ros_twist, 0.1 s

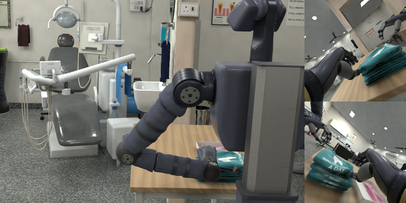R 519 -114 126, 11 74 -66, 10 66 75, 28, tips 15 25 124, 21 68 125, 4 68 125, -12 68 122, -27 71 109. L 366 82 119, 78 -6 -62, -61 5 -79, 23, tips 15 -28 124, 21 -66 126, 4 -65 126, -13 -66 122, -28 -68 109. Base. Camera -1201 388 705, 98 -3 -21, -3 -100 3

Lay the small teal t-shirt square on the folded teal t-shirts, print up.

right_twist: {linear: {x: 0.024, y: 0.011, z: 0.061}, angular: {x: -0.35, y: 0.10, z: -0.35}}
right_gripper: {position: 0.028}
right_thumb: {thumb_x: 0.000, thumb_y: 0.000, thumb_z: 0.000}
right_index: {index_x: 0.000, index_y: 0.000, index_z: 0.000}
right_middle: {middle_x: 0.000, middle_y: 0.000, middle_z: 0.000}
right_ring: {ring_x: 0.000, ring_y: 0.000, ring_z: 0.000}
right_little: {little_x: 0.000, little_y: 0.000, little_z: 0.000}
left_twist: {linear: {x: 0.000, y: 0.000, z: 0.000}, angular: {x: 0.00, y: 0.00, z: 0.00}}
left_gripper: {position: 0.023}
left_thumb: {thumb_x: 0.000, thumb_y: 0.000, thumb_z: 0.000}
left_index: {index_x: 0.000, index_y: 0.000, index_z: 0.000}
left_middle: {middle_x: 0.000, middle_y: 0.000, middle_z: 0.000}
left_ring: {ring_x: 0.000, ring_y: 0.000, ring_z: 0.000}
left_little: {little_x: 0.000, little_y: 0.000, little_z: 0.000}
cmd_vel: {linear: {x: 0.000, y: 0.000}, angular: {z: 0.00}}
